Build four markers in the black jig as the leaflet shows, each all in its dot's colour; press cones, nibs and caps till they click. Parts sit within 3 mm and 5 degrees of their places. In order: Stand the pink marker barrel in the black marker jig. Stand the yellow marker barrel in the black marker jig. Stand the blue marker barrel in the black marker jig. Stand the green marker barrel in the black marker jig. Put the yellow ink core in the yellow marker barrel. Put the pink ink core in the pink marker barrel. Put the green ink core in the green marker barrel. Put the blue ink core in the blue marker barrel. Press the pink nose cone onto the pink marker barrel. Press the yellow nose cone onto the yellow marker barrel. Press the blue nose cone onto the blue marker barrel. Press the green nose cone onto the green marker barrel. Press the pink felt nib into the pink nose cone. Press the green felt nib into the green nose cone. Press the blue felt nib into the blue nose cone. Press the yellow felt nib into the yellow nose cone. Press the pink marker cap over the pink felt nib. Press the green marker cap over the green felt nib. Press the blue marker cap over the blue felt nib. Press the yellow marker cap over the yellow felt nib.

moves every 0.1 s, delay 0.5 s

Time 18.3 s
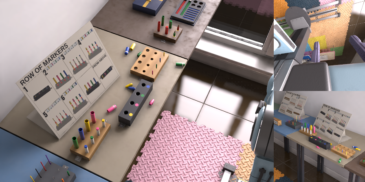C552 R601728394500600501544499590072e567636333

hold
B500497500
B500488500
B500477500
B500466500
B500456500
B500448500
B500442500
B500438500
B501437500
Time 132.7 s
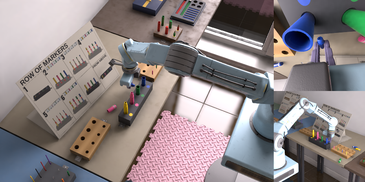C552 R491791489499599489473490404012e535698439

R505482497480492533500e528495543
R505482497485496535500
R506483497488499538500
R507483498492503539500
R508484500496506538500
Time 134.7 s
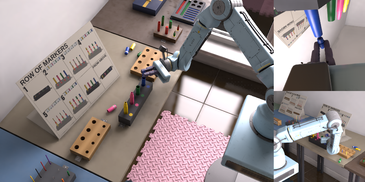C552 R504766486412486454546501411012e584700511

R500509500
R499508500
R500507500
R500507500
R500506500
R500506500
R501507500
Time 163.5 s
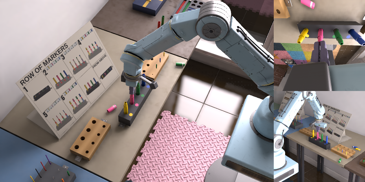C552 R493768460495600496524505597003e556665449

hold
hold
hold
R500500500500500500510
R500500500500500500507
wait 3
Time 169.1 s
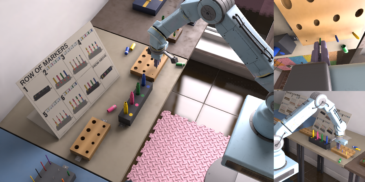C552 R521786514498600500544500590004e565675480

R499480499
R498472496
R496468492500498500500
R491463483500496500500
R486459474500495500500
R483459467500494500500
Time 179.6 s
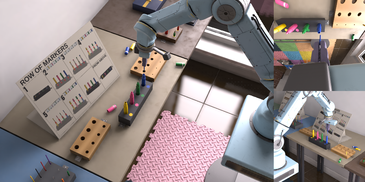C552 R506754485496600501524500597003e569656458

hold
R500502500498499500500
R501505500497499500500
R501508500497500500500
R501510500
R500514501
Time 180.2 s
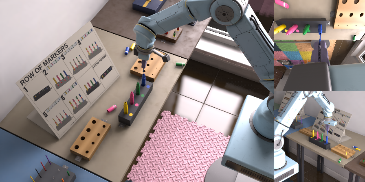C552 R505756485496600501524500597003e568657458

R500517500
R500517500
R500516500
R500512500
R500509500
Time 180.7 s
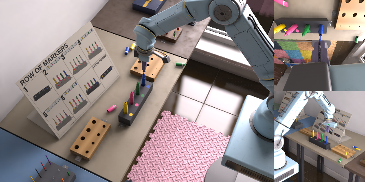C552 R505760485496600497523504597003e567659461

R500506500
R500505500
R501507500
R501509500
R500509500
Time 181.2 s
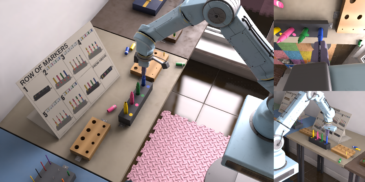C552 R505768485496600497523504597003e564663463

R500509499500500499500
R501505499
R501502500
R501501500
hold
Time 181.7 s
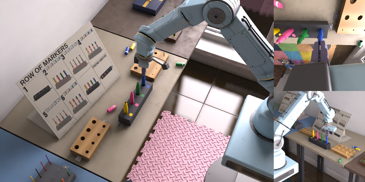C552 R505768485495600498523503597003e564663463

hold
hold
R500501500500500500510
R500501500500500500507
hold
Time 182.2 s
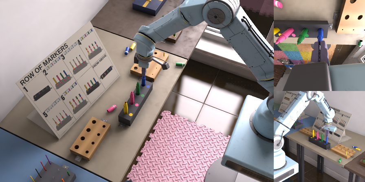C552 R505768485496600498523503597003e564663463

hold
hold
hold
R500493500
R501488501
R505492509500501500500
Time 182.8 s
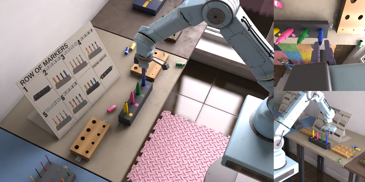C552 R505769485496600498523503597013e563663463

R510500520500502499500
R517506533500504499500
R521509540500505500500
R523512545501506500500
R524514547501506499500
R524514547501507499500
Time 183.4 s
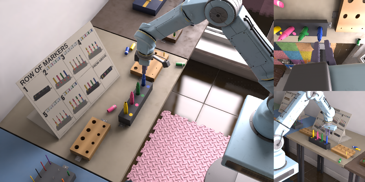C552 R506765486496600498524503597013e565661463

R525514548501507499500
R524514545501506499500
R521514540500505500500
R516513531500504500500
R511512521
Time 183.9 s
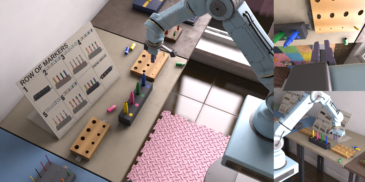C552 R517770508497600499533502594013e569665474

R505511510
R502509504
R500506500
hold
hold
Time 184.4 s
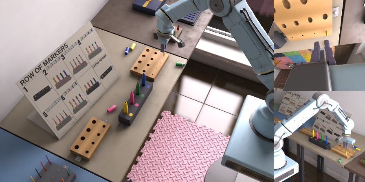C552 R529778531498600500543501590013e573673487

hold
hold
R499504500501500500500
R499508500
R500510501
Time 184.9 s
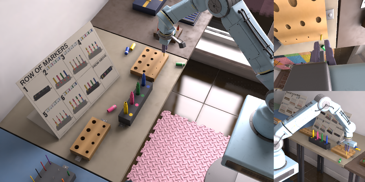C552 R530782533499600500543501590013e573676490

R501508503
R501505502
R501503501
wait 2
R500500500500501500487
hold
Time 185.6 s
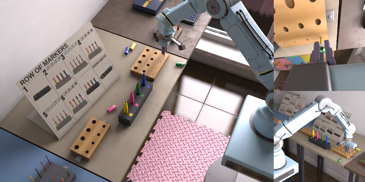C552 R530785534499600501543500590013e572678491

hold
hold
hold
hold
hold
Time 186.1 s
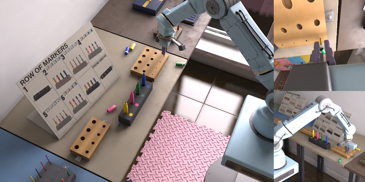C552 R531786534499600501544500590010e572679491

hold
R500490500
R500480499
R499472497500498500500
R496467494500497500500
R491463483500496500500
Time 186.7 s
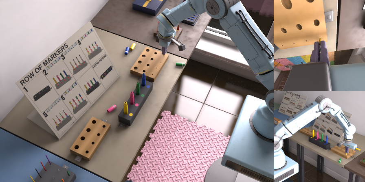C552 R531786534499600501544500590003e572679491

R486463471500494500500
R481466462500492500500
R478472458500491500500
R477476456499490500500
R477478454499489500500
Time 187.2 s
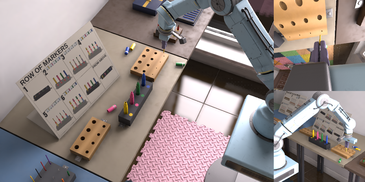C552 R529773532498600501541500591003e575672487

R476481453500489500500
R475484453500489500500
R475487452500488500500
R475490450500488500500
R475496450500489500500
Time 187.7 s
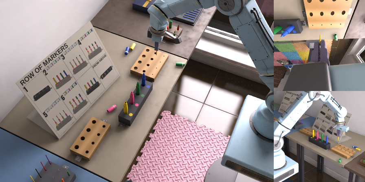C552 R518756510498600501526500597003e575660473

R474499450500489500500
R474502450500490500500
R475504450500491501500
R476506452500491501500
R477506456500493500500
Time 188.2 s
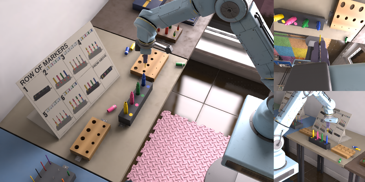C552 R505749483498600500504500600003e571655460

R481508464500495500500
R486509473500496500500
R493509486
R498509495
R500505500
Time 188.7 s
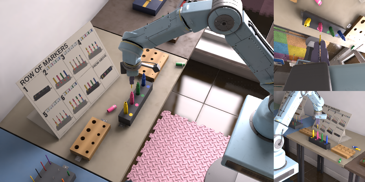C552 R492751457497600500486499599003e563657448

hold
hold
hold
hold
R500503501499500500500
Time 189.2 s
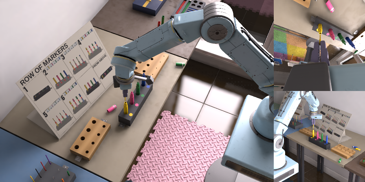C552 R487756447497600500482499598003e558662443

R500507501498500500500
R501509501
R501510501499500500500
R500514500
R500517500
R500517499
R500515500
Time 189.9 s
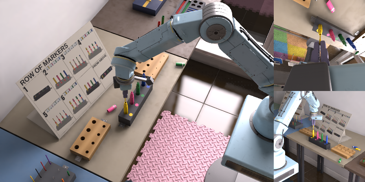C552 R487757447497600498482501598003e557662444

R500511500
R500508500
R500505500
R500505500
R500507500
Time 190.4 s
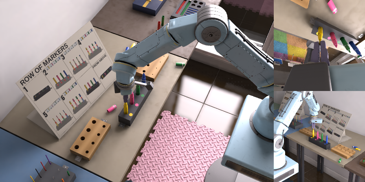C552 R487765447497600498482502598003e554666445

R500509500
R500509501500500499500
hold
R501505500
R501502500
R501501500
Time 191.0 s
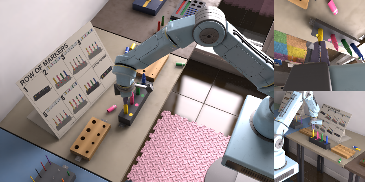C552 R487768447497600498482501598003e553667445

hold
R500501500
hold
R500501500500500500510
R500501500500500500507
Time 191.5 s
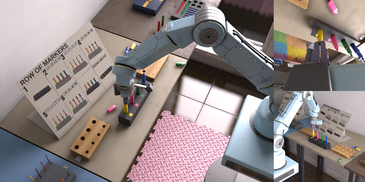C552 R487768447498600498482501598003e553668445

hold
hold
hold
hold
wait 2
R500492499
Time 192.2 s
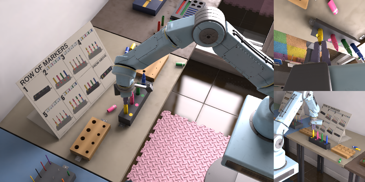C552 R487768447498600498482502598011e553668445

R499486499500499500500
R495487502499496500500
R490494507499494499512
R483504513498489498500
R479514515497485498500
R477522517496482498500
R479525515496479498500
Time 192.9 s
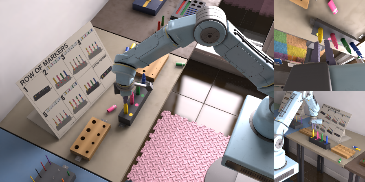C552 R487765447498600498481501598013e554666445

R483530513496480498500
R488533509497482498500
R493531505498486499500
R497525501498491500500
R500517500499496500500
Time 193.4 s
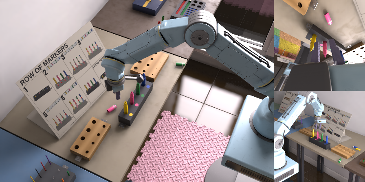C552 R478769453502600494459507591025e547678452

R501511500
hold
hold
R500500500
hold
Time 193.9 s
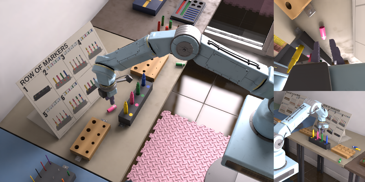C552 R472785458508599490434513574025e540696457

hold
R500506499
R501512498499500500500
R502515498
R501515499
R501514499
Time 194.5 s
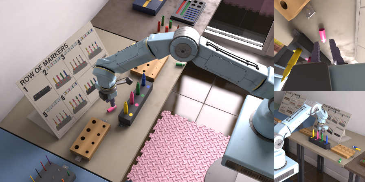C552 R472788458508599490434513574025e539697458

R500511499
R499506501
R499503501
hold
R500500501500500500475
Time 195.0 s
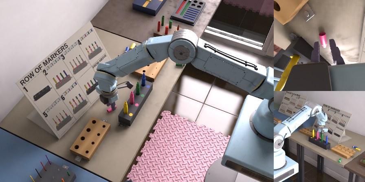C552 R473794457508599489434514574025e538701458

hold
hold
hold
hold
hold
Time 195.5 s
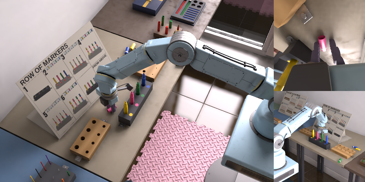C552 R472797457508599489434513574025e538703458

hold
hold
R500492501502498498500
R501482502506496495500
R506476503512492490500
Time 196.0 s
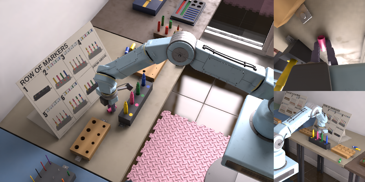C552 R472797457508599489434513574016e538703458

R512474504519487486500
R515474505524484483500
R516474505527482483500
R515475506529481484500
R514476505530480486500
R513477505531479488500
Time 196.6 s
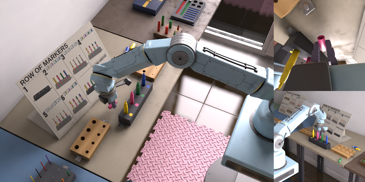C552 R474789458518598503429511569016e537701453

R512477504532478490500
R512476504531477493500e508487456
R511475503530476495500e511486459
R511476502528475497500
R511476500526473499500
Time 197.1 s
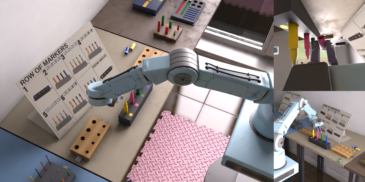C552 R482776461532575558411503545016e535695429

R512476499523473500500
R513478498520474501500
R513487497515479501500
R511495498509485501500
R506503499505492501500
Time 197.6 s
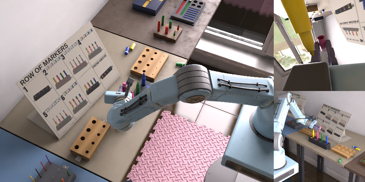C552 R488763463502528596400498502016e540688406

R502508500503497501500
R500507500501499500500
hold
hold
hold
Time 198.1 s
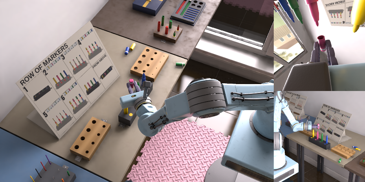C552 R495755462464501593407500464016e547685390

hold
R500503500498500500500
R500506499497500500500
R500508499
R500510499
R500512500
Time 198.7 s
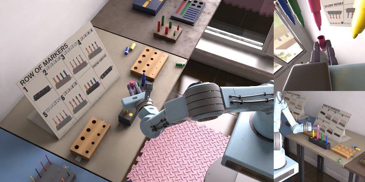C552 R495757462462499593407500462016e546687389

R500514500
R500515500
R500516500
R500513500
R500509500
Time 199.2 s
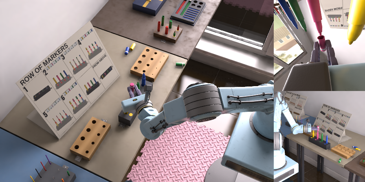C552 R495762461462502593407500462016e545689390

R500506500
R500506500
R500507500
R500508500
R500508500499500498500
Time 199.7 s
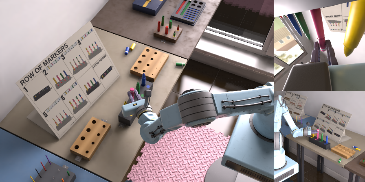C552 R495769461462502593407500462016e542696389

hold
R500505500
R500502500
hold
hold
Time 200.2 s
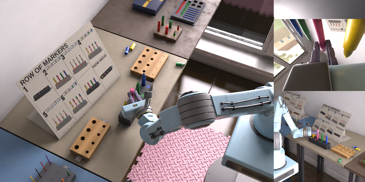C552 R495770462463500593407498463016e541698389

R500500500500500500500
hold
hold
hold
R500500500500500500510
R500500500500500500507
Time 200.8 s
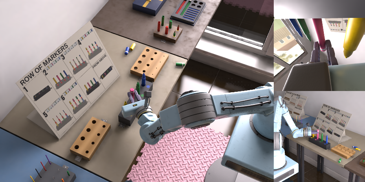C552 R495770462463501593407499463016e541697389

hold
hold
hold
hold
R504497493499500499500
R509495487
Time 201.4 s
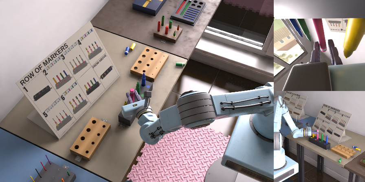C552 R495770462463501593407499463023e541697389

R515495488498503499500
R520497495496508499503
R529499506493514499500
R537502515491518498500
R540506521487522499500
R542507523485526499500
R541508524483528500500
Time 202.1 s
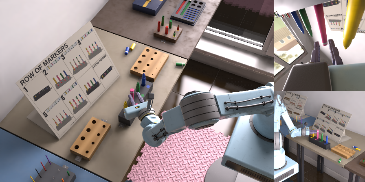C552 R498768458464503593407500464023e544694387

R538508522481528502500
R535508522480528504500
R533508522480528506500
R530508523480527508500
R527508524479527510500
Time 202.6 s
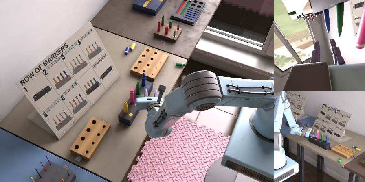C552 R518770465499522597400498499026e544683399

R524508526480526513500
R520508527482526515500
R517507528484525517500
R514507530485525518500
R511507533487525520500
